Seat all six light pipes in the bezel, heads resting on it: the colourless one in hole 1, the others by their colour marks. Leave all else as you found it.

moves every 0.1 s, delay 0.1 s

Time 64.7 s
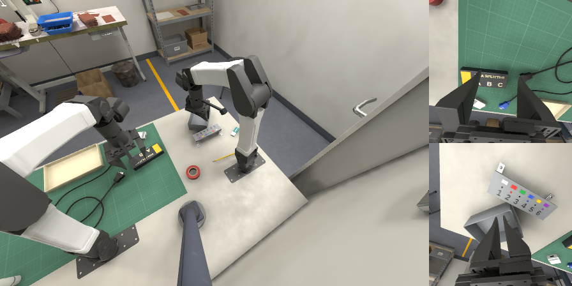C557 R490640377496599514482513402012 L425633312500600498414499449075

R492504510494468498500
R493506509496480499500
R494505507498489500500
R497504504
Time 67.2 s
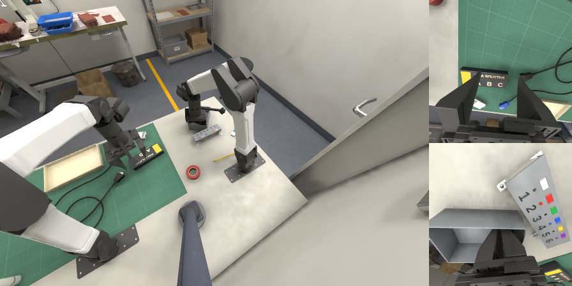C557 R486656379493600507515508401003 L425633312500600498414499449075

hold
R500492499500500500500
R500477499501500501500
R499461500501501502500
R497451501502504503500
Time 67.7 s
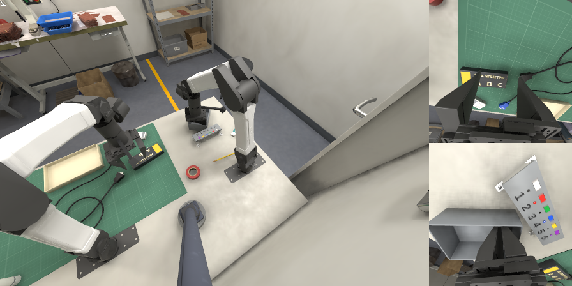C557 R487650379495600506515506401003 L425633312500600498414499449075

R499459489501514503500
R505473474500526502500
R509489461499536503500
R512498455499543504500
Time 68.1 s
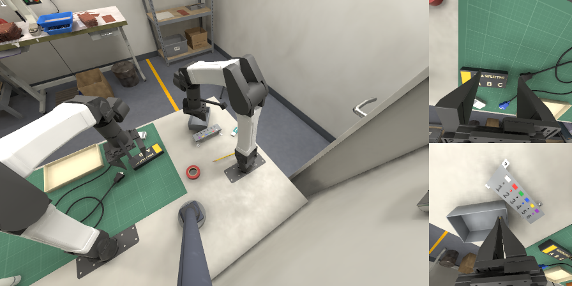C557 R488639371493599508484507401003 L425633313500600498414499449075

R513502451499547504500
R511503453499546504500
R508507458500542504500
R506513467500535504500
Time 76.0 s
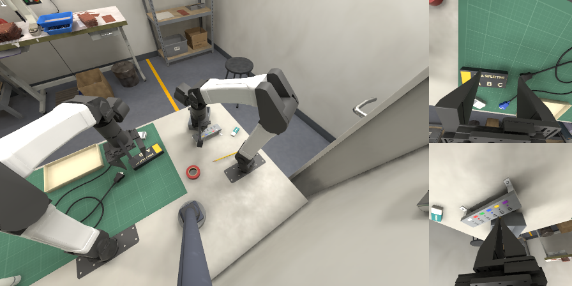C557 R483641358489591540403498478003 L425633312500600498414499449075

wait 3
R500499500500500499500
R500495500501500501500
R500493500501500502500
R499492500502500503500
hold
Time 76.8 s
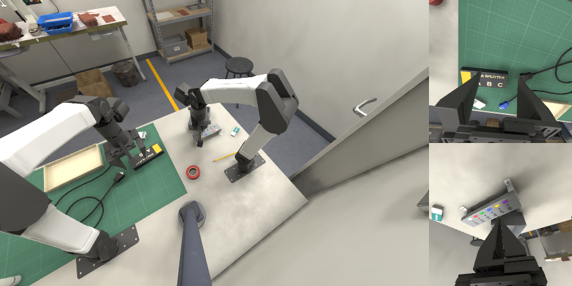C557 R483640358489591540403497478003 L425633312500600498414499449075

R499496500
hold
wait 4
R500499502500502501500
R501500503500504502500
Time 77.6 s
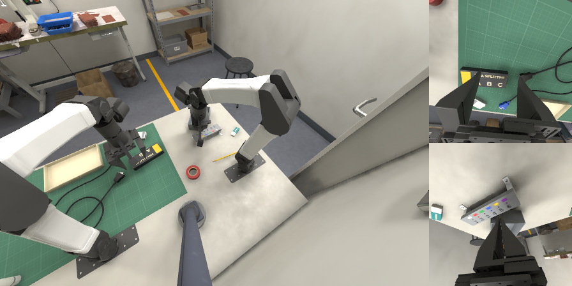C557 R483639358488590541402496479003 L425633312500600498414499449075

R501499503500505502500
R500499503
R500499502500503501500
R500499502500503501500
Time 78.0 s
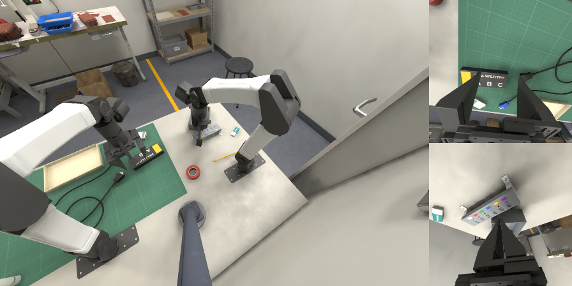C557 R483639359488590541402495483003 L425633312500600498414499449075

hold
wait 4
R500502500499501499500
R500505499499501498500
R500506500498501497500
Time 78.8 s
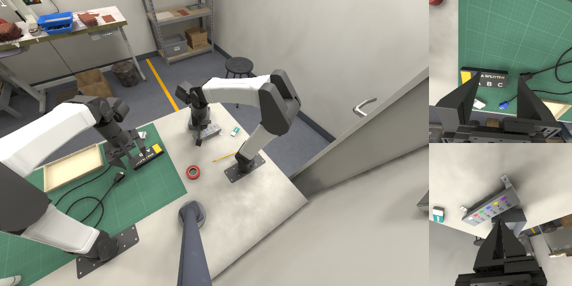C557 R483640359489591540401496484003 L425633312500600498414499449075

R501506500
R500505500498500498500
R500505500499500498500
R499505500499500498500
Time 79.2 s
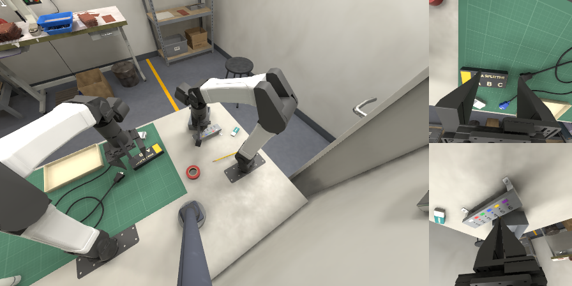C557 R483641359491592539401497484003 L425633312500600498414499449075

hold
hold
R500500500
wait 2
R499500500501500501500
R499500499503500503500
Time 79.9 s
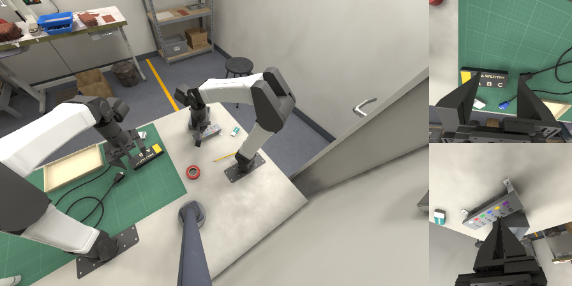C557 R483642359492592538401498484003 L425633312500600498414499449075

R499502499504500503500
R499505499504500503500
R500510500
R500513500500500500500
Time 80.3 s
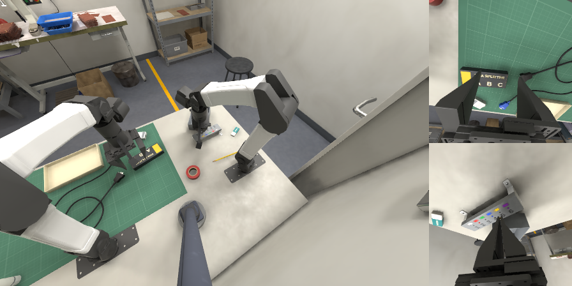C557 R483644358489590542401496484003 L425633312500600498414499449075

R500510500
R500508500
R500506500
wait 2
R500505500500500500510
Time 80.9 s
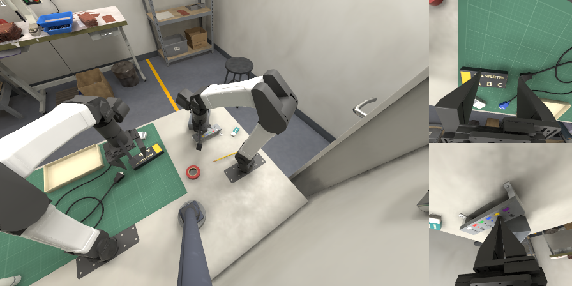C557 R483646358490590542401496484003 L425633312500600498414499449075

R500505500500500500509
hold
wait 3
R501498501500500500500
R499490502
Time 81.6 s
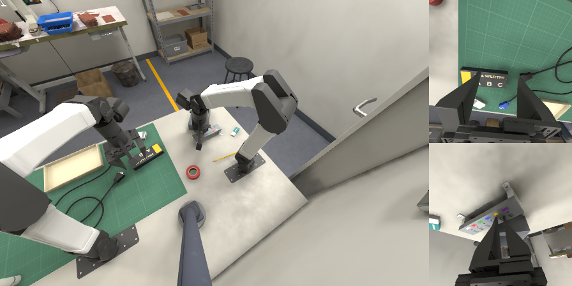C557 R483646359489590542401496484012 L425633312500600498414499449075

R499482503500499501500
R498478505500497501500
R498482508499489497500
R496488511497479493500
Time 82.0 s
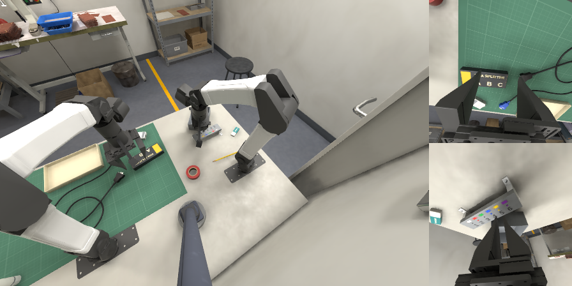C557 R483640360488591540403497478012 L425633312500600498414499449075

R493494516495466489500
R491498520494457488500
R491500522494451489500
R492500522495450492500
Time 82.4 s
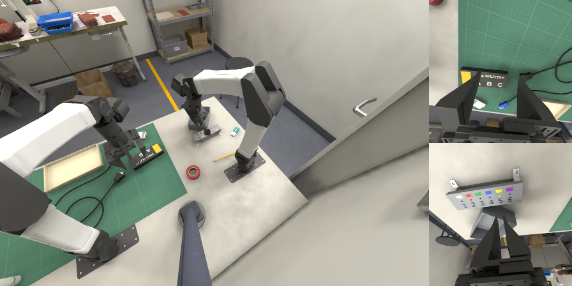C557 R480639367483595527429507430012 L425633312500600498414499449075

R492500523497449495500
R491500525498449497500
R491502523499456499500
R492504521500464501500
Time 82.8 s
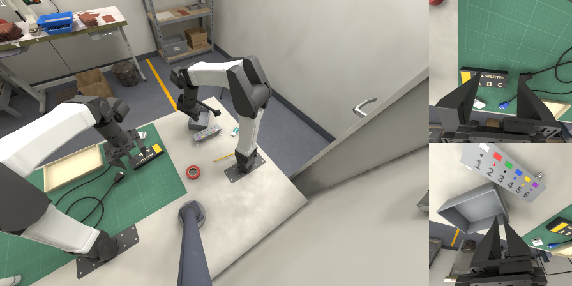C557 R476639377475596510489508401012 L425633312500600498414499449075

R494505515500477502500
R495505511500487501500
hold
hold
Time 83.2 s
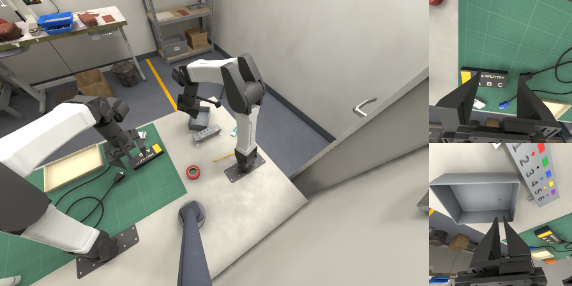C557 R474640381471596505511508401012 L425633312500600498414499449075

hold
hold
R499501502
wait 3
R499504500
R499509497
R500523496499501500500
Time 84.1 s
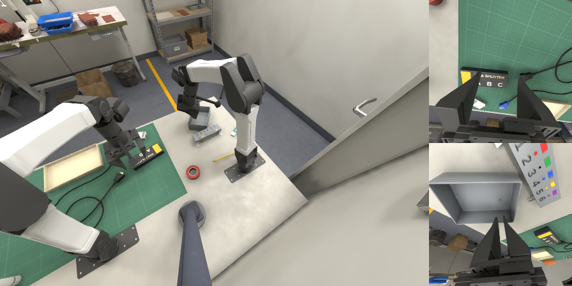C557 R474641381471596505511509401012 L425633312500600498414499449075

R501535495
R501537496
R501531498499500499500
R501523499
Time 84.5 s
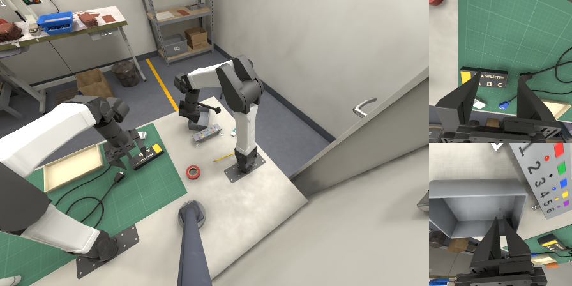C557 R474652380471596505510508401012 L425633312500600498414499449075

R501516498
R501510498
hold
hold
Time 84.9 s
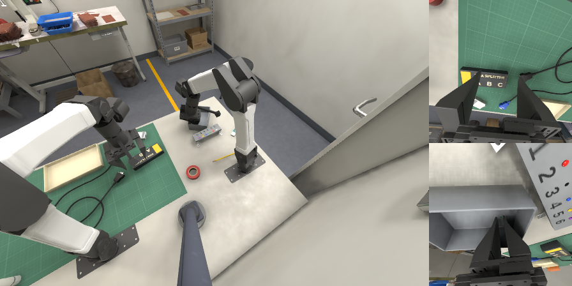C557 R474655380471596505510508401012 L425633312500600498414499449075

R501507498499500499497
hold
hold
R502507498499500499497
hold
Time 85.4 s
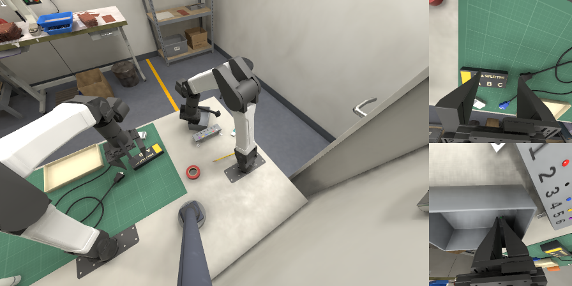C557 R474655380471596505510509401003 L425633312500600498414499449075

hold
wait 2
R500491501500500500496
R499474504501500500500
R498457502501501501500
